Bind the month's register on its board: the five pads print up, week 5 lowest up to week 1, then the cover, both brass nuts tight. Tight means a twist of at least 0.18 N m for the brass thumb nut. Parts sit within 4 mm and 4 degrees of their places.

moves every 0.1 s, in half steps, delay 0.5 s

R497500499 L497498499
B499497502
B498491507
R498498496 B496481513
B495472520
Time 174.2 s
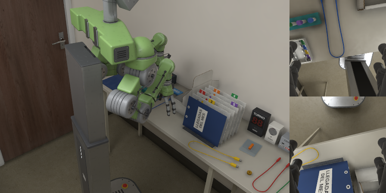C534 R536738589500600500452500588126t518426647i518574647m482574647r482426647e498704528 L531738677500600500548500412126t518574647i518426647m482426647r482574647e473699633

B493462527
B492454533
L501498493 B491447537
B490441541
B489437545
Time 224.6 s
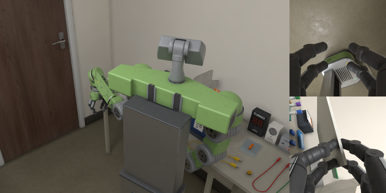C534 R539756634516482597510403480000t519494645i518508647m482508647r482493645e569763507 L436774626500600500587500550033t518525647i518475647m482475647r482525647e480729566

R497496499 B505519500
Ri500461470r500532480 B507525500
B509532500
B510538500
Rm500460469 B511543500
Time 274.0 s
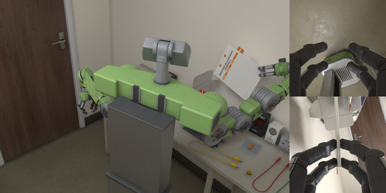C534 R665681594440548565421479442000t518494645i518508646m482508646r482494646e639678518 L421774625500600500587500550033t518525647i518475647m482475647r482525647e465729564

R426496512504518531500
R413506523504516533500
R402514530505516535500
R393518536506516537500t500522487m500464475
R391520540508516536500
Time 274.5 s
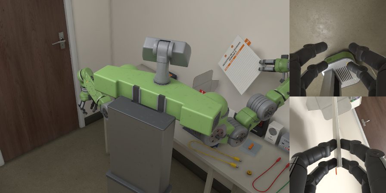C534 R659673590445540574417465457000t518494645i518508646m482508646r482494646e635684513 L421774624500600500587500550033t518525647i518475647m482475647r482525647e465729564

R391520540508516536500
R392520539506516537500
R392522539506516537500
R392522539506518537500
R392520539508518536500m500463473r500534476
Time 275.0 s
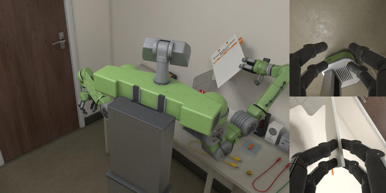C534 R635675598449522583425442469000t518495645i518509646m482508646r482494646e620707512 L421774625500600500587500550033t518525647i518475647m482475647r482525647e465729564

R393518536508516536500
R393520536508516536500
R394520538505518535500
R394518538505518535500
R395518536507518534500
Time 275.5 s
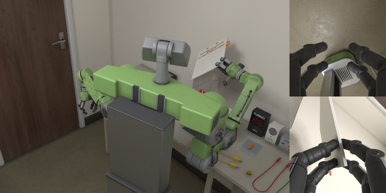C534 R605680610461503592444420479000t518495645i518509646m482509646r482494645e594730508 L420774625500600500587500550033t518525647i518475647m482475647r482525647e465729564

R397524535507516534500t500521488i500462473r500534477
R402532532506516532500
R408542530507516530500
R414554525507514525500e471514489
R421564519506512522500e475524498 Le498498501
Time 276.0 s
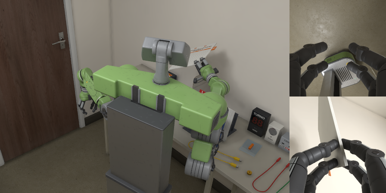C534 R578686620477490597468407483000t518495645i518509646m482509646r482494645e576739501 L420774625500600500587500550033t518525647i518475647m482475647r482525647e465729564

R431576512504510518500
R438584509504510514500
R445592506505508511500
R447596505505508511500t500520489
R451598503505508511500
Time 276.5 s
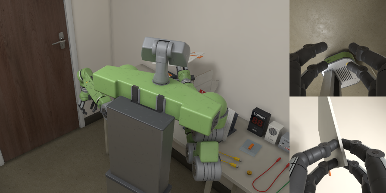C534 R556698628493484598490402483000t518495645i518509646m482509646r482494645e567742498 L420774625500600500587500550033t518525647i518475647m482475647r482525647e465729564

R450600501503508512500
R448600502502508510500
R449598504502508510500i500461472m500462472r500533478
R453590502504508509500
R456584501504506509500
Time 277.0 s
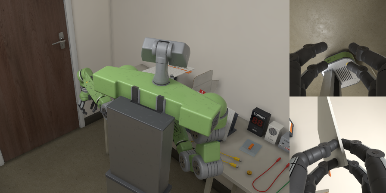C534 R541722630503482598500402482000t518495645i518509646m482509646r482494645e562757499 L420774625500600500587500550033t518525647i518475647m482475647r482525647e465729564

R465568501503506507500
R471554500503504505500e481492516
R482534500502502504500
R489520496502502504500
R496508497
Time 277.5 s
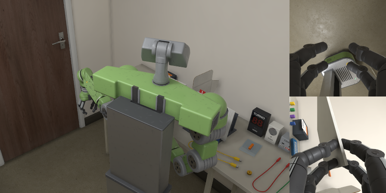C534 R529745632510481598506402481000t518495645i518509646m482509646r482494645e558764501 L420774625500600500587500550033t518525647i518475647m482475647r482525647e465729564

hold
hold
hold
Rt500520489i500461470m500462471
hold
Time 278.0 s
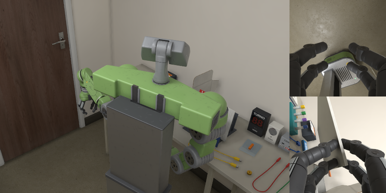C534 R523756632514482597510403480000t518495645i518509646m482509646r482494645e554764504 L420774625500600500587500550033t518525647i518475647m482475647r482525647e465728564

hold
R503496496
hold
hold
Rt500519490r500533479
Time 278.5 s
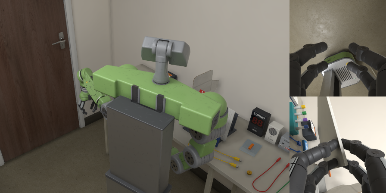C534 R523756632514482597510402480000t518495645i518509646m482509646r482494645e554763505 L420774625500600500587500550033t518525647i518475647m482475647r482525647e465728564

hold
B501502500
B502506500
B505513500
B508521500
B512529500
B514535500
B516541500
Ri500460469m500461470r500532479 B518546500
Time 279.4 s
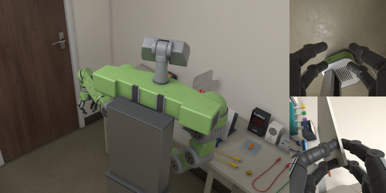C534 R523756633514482597510403480000t518494645i518509646m482509646r482494645e552764507 L420773626500600500587500550033t518525647i518475647m482475647r482525647e463728566

B520551499
B521555499
B522558499
B523560500
B524561500
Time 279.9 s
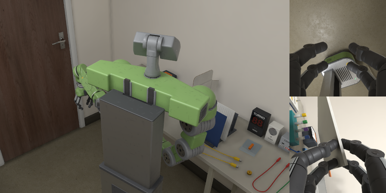C534 R512756648514482597510402480000t518494645i518509646m482509646r482494645e541763523 L409774641500600500587500550033t518525647i518475647m482475647r482525647e452728582

B524562500
B524562500
B524560500
B523557499
B522554499
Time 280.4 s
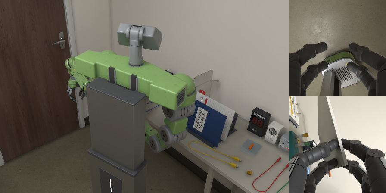C534 R495756674515482597510402480000t518494645i518509646m482509646r482494645e523763549 L392774667500600500587500550033t518525647i518475647m482475647r482525647e434728608

Rt500518491m500461469r500532480 B520551500
B518546500
B515540500
B513534500
B511528500
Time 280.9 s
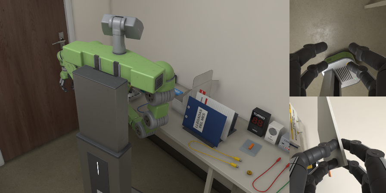C534 R478756699515482597510402480000t518494645i518509646m482509646r482494645e508764571 L375774692500600500587500550033t518525647i518475647m482475647r482525647e419728630

B508521500
B505513500
hold
hold
hold
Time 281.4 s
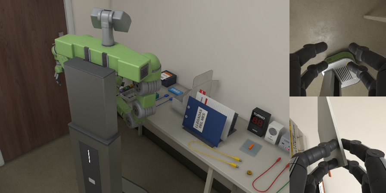C534 R463756720515482597510402480000t518494645i518509646m482509646r482494645e493764593 L360774713500600500587500550033t518525647i518475647m482475647r482525647e404728653

R501504497 B500500500
R496518502
R495536503504498498500
R494546501
R496554497504498500500i500460468m500460468r500531481
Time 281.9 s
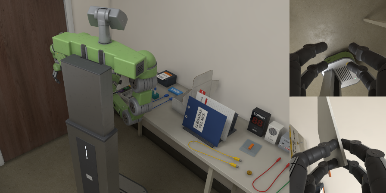C534 R461756724515482597510402480000t518494645i518509646m482509646r482494645e491764596 L357774717500600500587500550033t518525647i518475647m482475647r482525647e402728655

R496554497
R496550497504498500500
R496540497
R497526499502498499500
R497516499
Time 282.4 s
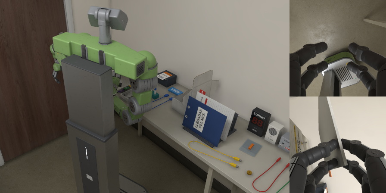C534 R460763725514481597510403480000t518494645i518509646m482509646r482494645e490764597 L357774717500600500587500550033t518525647i518475647m482475647r482525647e402728656

R501506497
hold
hold
hold
hold
